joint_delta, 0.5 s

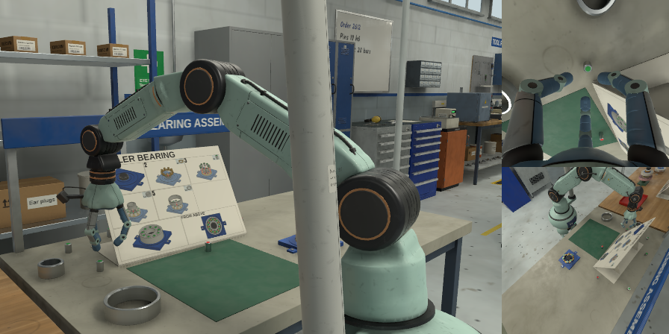R joints -14 48 63 -2 61 71, 623 164 959, 4 2 -100, 55 -83 1, 44, tips 0 -30 146, 26 15 147, -26 15 146. Torso joints 294. Base. Camera -395 631 1327, 72 -68 -17, -69 -73 1

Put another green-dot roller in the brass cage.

R496552426501552522500t500500500i500500500m500500500 B500500500
